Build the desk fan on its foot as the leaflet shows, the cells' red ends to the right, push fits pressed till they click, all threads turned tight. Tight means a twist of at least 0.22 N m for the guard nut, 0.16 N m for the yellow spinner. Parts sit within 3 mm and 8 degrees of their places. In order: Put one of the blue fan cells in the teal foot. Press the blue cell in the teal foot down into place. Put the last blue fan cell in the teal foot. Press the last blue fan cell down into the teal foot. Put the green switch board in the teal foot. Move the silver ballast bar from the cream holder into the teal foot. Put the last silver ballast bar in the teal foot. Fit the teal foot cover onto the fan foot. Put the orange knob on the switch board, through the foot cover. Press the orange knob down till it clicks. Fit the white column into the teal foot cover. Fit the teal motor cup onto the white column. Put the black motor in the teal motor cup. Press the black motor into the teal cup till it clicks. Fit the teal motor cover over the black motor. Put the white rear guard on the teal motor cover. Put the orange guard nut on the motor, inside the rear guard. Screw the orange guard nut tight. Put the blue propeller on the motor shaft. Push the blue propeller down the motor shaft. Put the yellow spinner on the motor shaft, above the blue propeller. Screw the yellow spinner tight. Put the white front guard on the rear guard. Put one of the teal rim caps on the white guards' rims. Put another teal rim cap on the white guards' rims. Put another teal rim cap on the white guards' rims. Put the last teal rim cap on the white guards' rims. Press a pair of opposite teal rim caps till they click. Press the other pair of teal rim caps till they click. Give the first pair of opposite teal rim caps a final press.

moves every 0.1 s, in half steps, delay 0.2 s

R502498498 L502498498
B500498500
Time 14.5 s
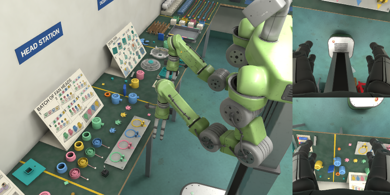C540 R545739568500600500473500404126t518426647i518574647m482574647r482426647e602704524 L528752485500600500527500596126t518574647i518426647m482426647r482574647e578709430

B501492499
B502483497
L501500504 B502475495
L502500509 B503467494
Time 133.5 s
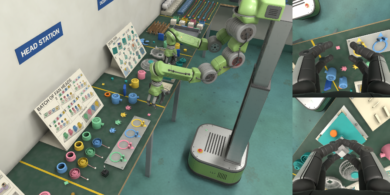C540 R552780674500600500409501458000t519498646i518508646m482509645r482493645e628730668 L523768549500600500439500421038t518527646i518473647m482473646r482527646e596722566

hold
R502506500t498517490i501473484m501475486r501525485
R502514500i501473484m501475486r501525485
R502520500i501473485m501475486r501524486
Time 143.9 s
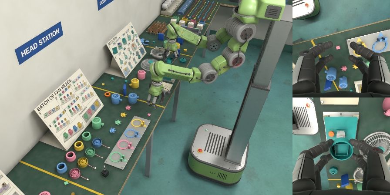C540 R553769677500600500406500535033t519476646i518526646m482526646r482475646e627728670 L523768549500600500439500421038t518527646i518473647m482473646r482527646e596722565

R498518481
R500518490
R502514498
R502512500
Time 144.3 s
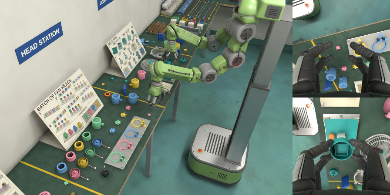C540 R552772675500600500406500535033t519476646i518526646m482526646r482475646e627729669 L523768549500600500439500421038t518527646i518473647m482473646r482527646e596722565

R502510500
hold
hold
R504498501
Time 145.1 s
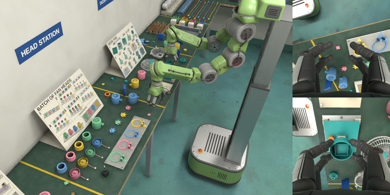C540 R552775674500600500406500535033t519476646i518526646m482526646r482475646e628729668 L522769549500600500439500421038t518527646i518473647m482473646r482527646e596722565

R504532501i501470488m501471489r501529488
R504542501t499523490i500467486m500468487r500533486
R506542501t499527489i500464484m500465485r500537484
R506534501t499528488i500462482m500463483r500539483
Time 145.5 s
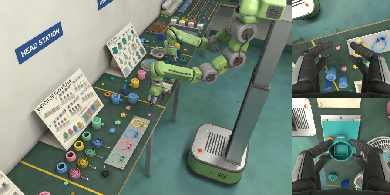C540 R552777674499600500406499535033t519475646i518525645m482525645r482474645e628729669 L523768549500600500439500421038t518527646i518473647m482473646r482527646e596722566

R506518501r500538483
R506502501
R506494501
R506488499
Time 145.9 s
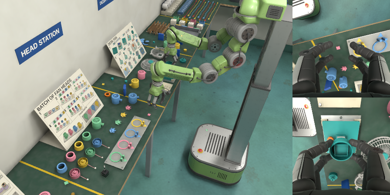C540 R552777674499600500406499535033t519476645i518525645m482525645r482475645e627729669 L523768549500600500439500421038t518527646i518473647m482473646r482527646e596722566

R504486499
hold
R504492501
hold
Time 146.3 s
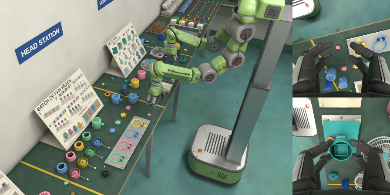C540 R552776674500600500406500535033t519476645i518525646m482525645r482475645e628730668 L522769549500600500439500421038t518527646i518473647m482473646r482527646e596722565

hold
R502500500
R504504501t499521492i500470488m500471489r500530488
R504502501t500507498i500489497m500489497r500511497
Rt500499500i500501500m500501500r500500501
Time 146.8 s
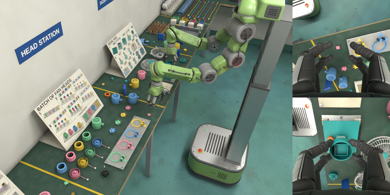C540 R552776674500600500406500535033t519476645i518525646m482525645r482475645e628730668 L522769549500600500439500421038t518527646i518473647m482473646r482527646e596722565

Rt500499500i500501500m500501500r500499500
Rt500499500i500501500m500501500r500499500
Rt500498500i500501500m500501500r500498500
Rt500496500i500503500m500503500r500496500
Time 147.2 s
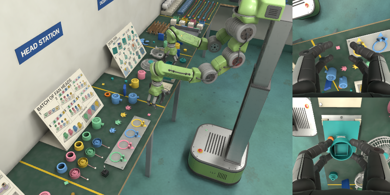C540 R552776674500600500406500535038t519473646i518528646m482528646r482472646e628730668 L523768549500600500439500421038t518527646i518473647m482473646r482527646e596722565

Ri500504500m500504500
Ri500503500m500503500
Rt499498500i500502500
Ri500502500r500499500
Rt499498501m500501501
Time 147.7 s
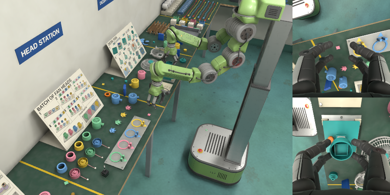C540 R552776674500600500406500535045t519470646i518531646m482531646r482469646e628730668 L523768549500600500439500421038t518527646i518473647m482473646r482527646e596722565

hold
Rr500499501
hold
R504496501
R502480500
R502458500
R503434505500496500500
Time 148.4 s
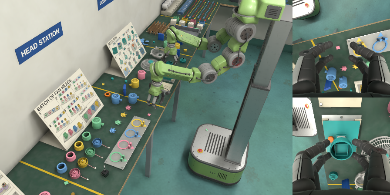C540 R552776674500600500406500535049t518467647i518533646m482533647r482467647e628730668 L523768549500600500439500421038t518527646i518473647m482473646r482527646e596722565

R505422515500494498500t500498500i500502501m500502500r500498500
R506430542500492498500
R509448569500490500500
R510476590498488500500i500501500
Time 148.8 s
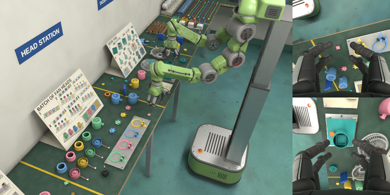C540 R552761676500600500405500532051t518466647i518534647m482533647r482466647e625727669 L523769549500600500439500421038t518527646i518473647m482473646r482527646e596722565

R513498598500488500500
R512506602500488500500
R512508600500486498500
R510502600502486500500
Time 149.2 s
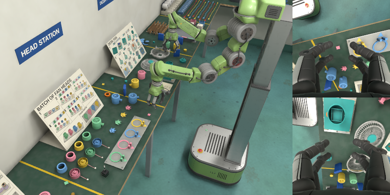C540 R554757696500600499403500523053t518465647i518535647m482534647r482465647e624722676 L523768549500600500439500421038t518527646i518473647m482473646r482527646e596722565

R512500600502488500500
R513498598502488500500
R511502596502488500500
R510514584500490502500
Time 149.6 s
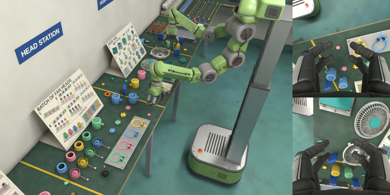C540 R556758718500600499401500513053t518465647i518535647m482534647r482465647e623720686 L522768549500600500439500421038t518527646i518473647m482473646r482527646e596722565

R509528565500494502500
R507534538502496500500
R504532513
R504520503502498500500
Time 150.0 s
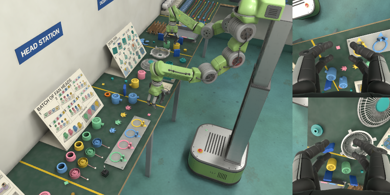C540 R558763735500600499400500507053t518465647i518535647m482534647r482465647e622717695 L523768549500600500439500421038t518527646i518473647m482473646r482527646e596722565

hold
hold
hold
hold
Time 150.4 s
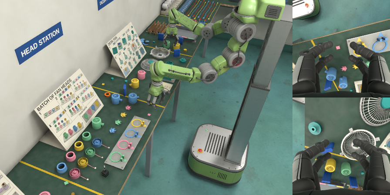C540 R558767736500600500400500505053t518465647i518535647m482534647r482465647e622718696 L523768549500600500439500421038t518527646i518473647m482473646r482527646e596722565

B501504500
R502498498 B503511500
B505519500
B507527500
B508534500
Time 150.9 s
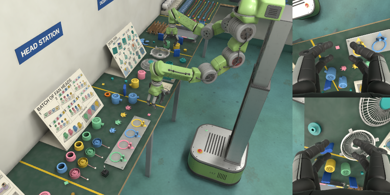C540 R557767735500600499400500505053t518465647i518535647m482534647r482465647e621718694 L522768548500600500439500421038t518527646i518473647m482473646r482527646e595722564

B510541500
B511546500
B512550500
B514554500
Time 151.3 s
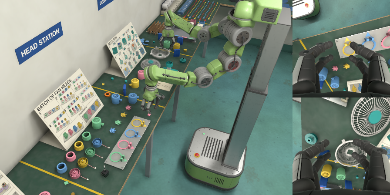C540 R548767723500600500400500505053t518465647i518535647m482534647r482465647e612718682 L513768536500600500439500421038t518527646i518473647m482473646r482527646e586722552

B515558500
B515560500
B515561500
B515561500
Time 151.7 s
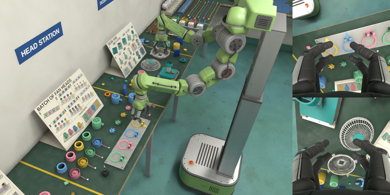C540 R534767703500600500400500505053t518465647i518535647m482534647r482465647e598718662 L498768516500600500439500421038t518527646i518473647m482473646r482527646e572722532

B515561500
B515559500
B514556500
B513552500
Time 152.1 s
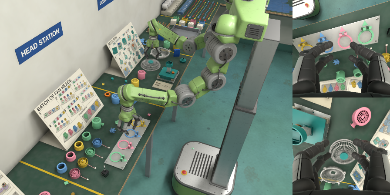C540 R517767680500600500400500505053t518465647i518535647m482534647r482465647e582718639 L482769493500600500439500421038t518527646i518473647m482473646r482527646e556722509

B512547500
B510542500
B509536500
B507529500
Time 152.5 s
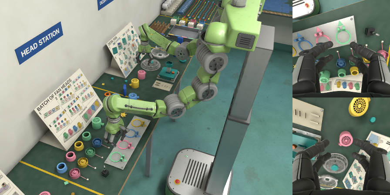C540 R503766660500600500400500505053t518465647i518535647m482534647r482465647e567718620 L467769473500600500439500421038t518527646i518473647m482473646r482527646e541722490

B505522500
B503514500
B502506500
hold
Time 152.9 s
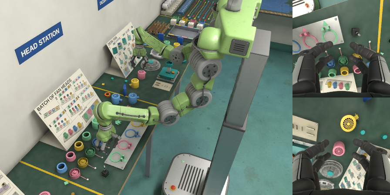C540 R495767649500600500400500505053t518465647i518535647m482534647r482465647e559718609 L459769462500600500439500421038t518527646i518473647m482473646r482527646e534722479

hold
hold
hold
hold
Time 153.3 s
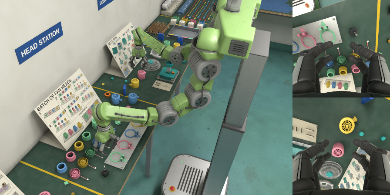C540 R494767648500600500400500505053t518465647i518535647m482534647r482465647e558718608 L459768461500600500439500421038t518527646i518473647m482473646r482527646e533722478

L498500489500488500500
L495498483500476500500
L493498476500464500500
L491498474500452500500
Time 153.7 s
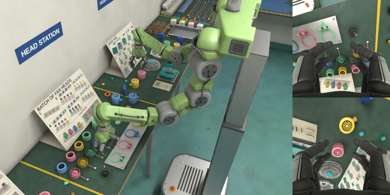C540 R494767648500600500400500505053t518465647i518535647m482534647r482465647e558718607 L458768460500600500442500419038t518527646i518473647m482473646r482527646e532722477

L491498472500444500500
L491498472500442500500
L491496474500442502500
L491494476500442502500
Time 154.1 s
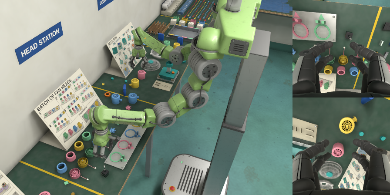C540 R494767648500600500400500505053t518465647i518535647m482534647r482465647e558718607 L456768455500600500472500404038t518527646i518473647m482473646r482527646e529722475

L491494476500442500500
L493494476500442500500
L495498476500442500500
L494504478500442500500
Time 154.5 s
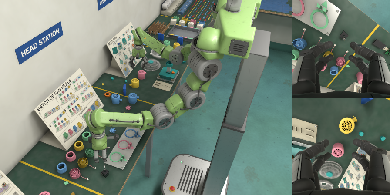C540 R494767648500600500400500505053t518465647i518535647m482534647r482465647e558718607 L453768449500600500517500401038t518527646i518473647m482473646r482527646e525721472

L495516485500442500500
L498524491500442502500
L501528496500448502500
L502528498500456500500
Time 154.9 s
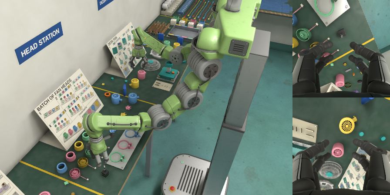C540 R494767648500600500400500505053t518465647i518535647m482534647r482465647e558718607 L451770444500600500558500419038t518527646i518473647m482473646r482527646e523721470

L502528500500470500500
L502526500500484500500
L502514500500494502500
L504504501
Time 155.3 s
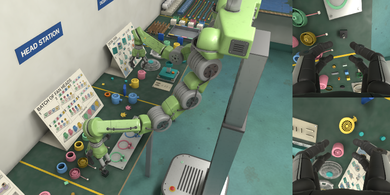C540 R494767648500600500400500505053t518465647i518535647m482534647r482465647e558718607 L451776444500600501581500442038t518527646i518473647m482473646r482527646e523723469

hold
hold
hold
hold
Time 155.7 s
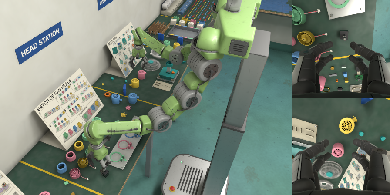C540 R494767648500600500400500505053t518465647i518535647m482534647r482465647e558718607 L451779444500600500583501444038t518527646i518473647m482473646r482527646e524724470

L511516498498498498500
L519534498
L516544499
L508546500
L502546500
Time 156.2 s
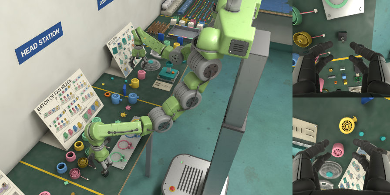C540 R494767648500600500400500505053t518465647i518535647m482534647r482465647e558718607 L453782443501600500583499445038t518527646i518473647m482473646r482527646e525725470

L502544500
L502538500
L502530500
L502514500
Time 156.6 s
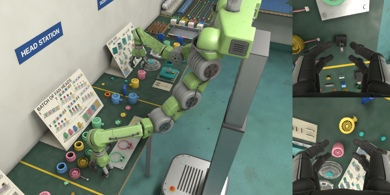C540 R494767648500600500400500505053t518465647i518535647m482534647r482465647e558718607 L454793443501600500583499445038t518527646i518473647m482473646r482527646e526726470

L504504501
hold
Lt500498500i500503500m500502500r500498500
Lt500495500i500505500m500504500r500495500
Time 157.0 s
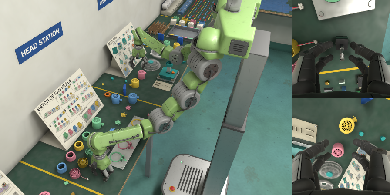C540 R494767648500600500400500505053t518465647i518535647m482534647r482465647e558718607 L454797443501600500583499445038t518527646i518473647m482473646r482527646e526727470

Li500505500m500504500
Lt500495500i500505500m500504500r500495500
Lt500495500i500505500m500504500r500495500
Lt500495500i500505500m500504500r500495500
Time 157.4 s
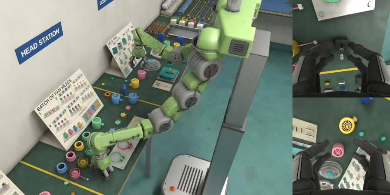C540 R494767648500600500400500505053t518465647i518535647m482534647r482465647e558718607 L454798443501600500583499445030t518523646i518477647m482476646r482524646e526727470

Lt500501500i500501500m500504500r500495500
Lm500504500r500495500
L502498500m500504500r500495500
Lm500504500r500495500
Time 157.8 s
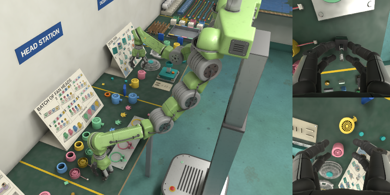C540 R494767648500600500400500505053t518465647i518535647m482534647r482465647e558718607 L454797443501600500583499445025t518521647i518479647m482480646r482518646e526727470

Lm500504500r500495500
Lm500504500r500495500
Lm500504500r500495500
Lm500504500r500495500
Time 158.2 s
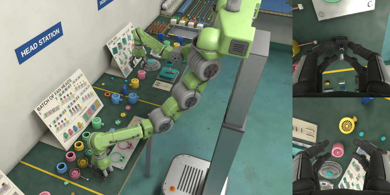C540 R494767648500600500400500505053t518465647i518535647m482534647r482465647e558718607 L454797443501600500583499445027t518522647i518479647m482484646r482513647e526727470

Lm500504500r500495500
Lm500505500r500496500
Lm500505500
Lm500505500
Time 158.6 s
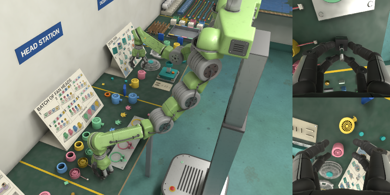C540 R494767648500600500400500505053t518465647i518535647m482534647r482465647e558718607 L454797443501600500583499445027t518522647i518479647m482489646r482507647e526727470

Lt500498499i500503499m500502499r500498499
Lt500490497i500515495m500512494r500486493
Lt500482493i500527488m500523486r500475485
Lt500477490i500533483m500530480r500469479
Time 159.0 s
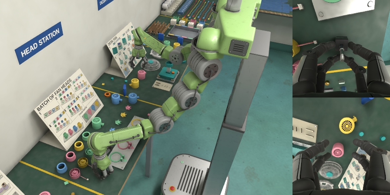C540 R494767648500600500400500505053t518465647i518535647m482534647r482465647e558718607 L454797443501600500583499445026t518522646i518480647m482492647r482506647e526727470

Lm500529481
Li500531484m500529482
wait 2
L502478500500502500500
L504454503500506500500
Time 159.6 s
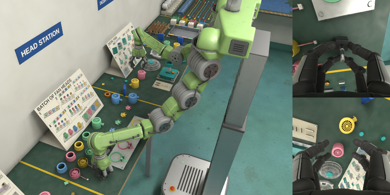C540 R494767648500600500400500505053t518465647i518535647m482534647r482465647e558718607 L454797443501600500583499445022t518520646i518482646m482494645r482503646e526727470

L504430511500512500500
L507414524500520500500
L513414547500528500500
L521428569500532500500
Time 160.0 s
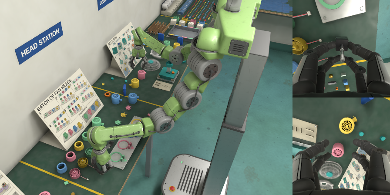C540 R494767648500600500400500505053t518465647i518535647m482534647r482465647e558718607 L454789444500600500581499441022t518520646i518482646m482494645r482503646e527727471

L525448587500534498500
L527466597500536498500
L529480602500538498500
L529486602502538498500
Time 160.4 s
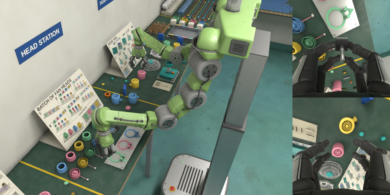C540 R494767648500600500400500505053t518465647i518535647m482534647r482465647e558718607 L458773461500600499563499422022t518520646i518482646m482494645r482503646e531727477

L529490602502540498500
L530490602500540498500
L530490604500540498500
L529486602502540498500
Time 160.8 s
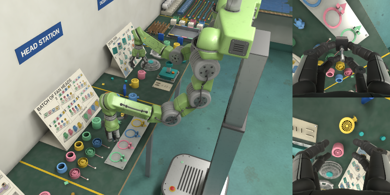C540 R494767648500600500400500505053t518465647i518535647m482534647r482465647e558718607 L464770483500600499537499407022t518520646i518482646m482494645r482503646e538729484

L529482600502538500500
Re498500502 L529478600502536500500e509482526
Re498502502 L527474599502534498500e505470526
Re498502502 L526470595502532498500e501464527
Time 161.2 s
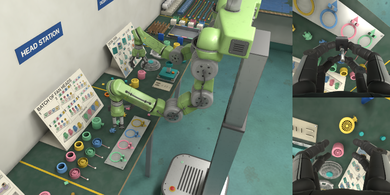C540 R494767648500600500400500505053t518465647i518535647m482534647r482465647e558718607 L471767506500600499508499400022t518520646i518482646m482494645r482503646e542728490

Re498502502 L526470585502526500500e499468524
L522474572502520500500e498474522
Re498496500 L517482557500514498500e494478519
L513490539500510498500e495488515
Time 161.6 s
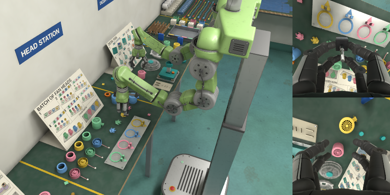C540 R494767648500600500400500505053t518465647i518535647m482534647r482465647e558719608 L476761526500600499486499401022t518520646i518482646m482494645r482503646e544722496

L508496520e496498507
Le498500502
L500498498502500500500
hold
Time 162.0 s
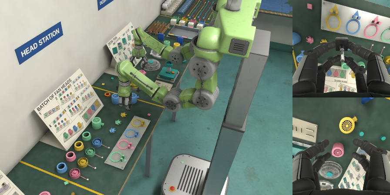C540 R494767648500600500400500505053t518465647i518535647m482534647r482465647e558719608 L478759534501600499480499402022t518520646i518482646m482494645r482503646e543719499

hold
hold
hold
B500498500
B500494500
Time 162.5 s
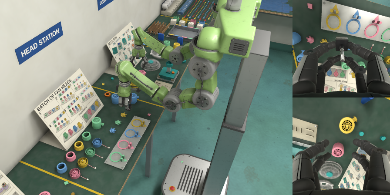C540 R494767648500600500400500505053t518465647i518535647m482534647r482465647e558719608 L478759533500600500480500402022t518520646i518482646m482494645r482503646e543719499

B500488500
B500482500
B500476499
B500470499
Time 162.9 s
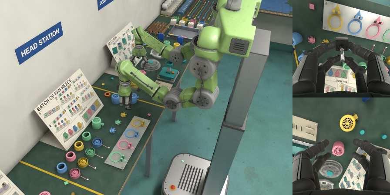C540 R495766651500600500400500505053t518465647i518535647m482534647r482465647e559719610 L479759536501600500480500402022t518520646i518482646m482494645r482503646e544719501

B500464500
B500459500
B500455499
B500451499
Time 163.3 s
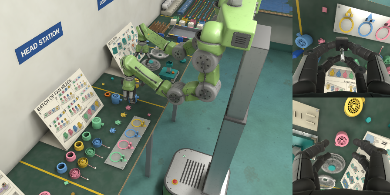C540 R501767665500600500400500506053t518465647i518535647m482534647r482465647e564719622 L485759550501600500480500402022t518520646i518482646m482494645r482503646e549719513

B500447499
B500444499
B500441499
B500439500
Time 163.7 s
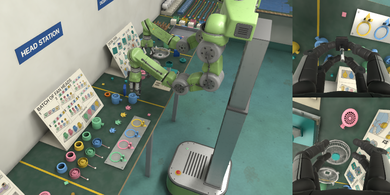C540 R510767686500600500400500506053t518465647i518535647m482534647r482465647e572719642 L493759571501600500479500402022t518520646i518482646m482494645r482503646e557719533

B500437499
B500437499
B500437499
B500437499
